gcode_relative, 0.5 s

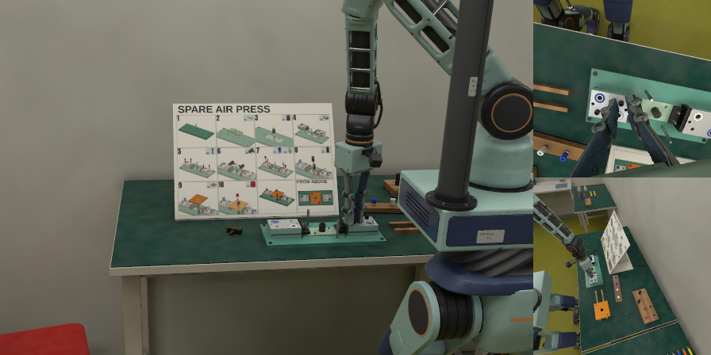R 297 192 57, 2 -1 -100, -45 89 -2, 16. Base. Camera -1107 630 649, 93 -15 -33, -15 -99 3

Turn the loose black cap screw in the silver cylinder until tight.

G91 G1 X-1.5 Y0.8 Z3.1 A0.3 B0.9 C39.9 S16.4
